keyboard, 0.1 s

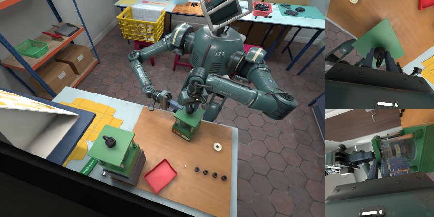R 86 622 450, 81 0 -58, 0 100 0, 9. L 132 589 417, 0 100 0, -99 0 -14, 31. Base. Camera 816, -1 81 59, 100 1 0

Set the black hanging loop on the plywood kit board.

R> x9 L> r6 s1 x11
